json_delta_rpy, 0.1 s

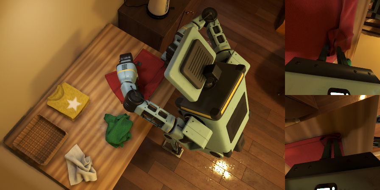R 413 -150 17, 0 0 -100, -100 2 0, 9. L 501 117 32, -55 27 -79, -71 34 62, 28. Base. Camera 233 669 1412, 13 -36 -92, -82 -56 10

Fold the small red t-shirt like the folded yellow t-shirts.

{"right": {"position": {"x": -0.1, "y": 0.1, "z": 8.5}, "grip": 0.09}, "left": {"position": {"x": 2.4, "y": -0.9, "z": 5.3}}}
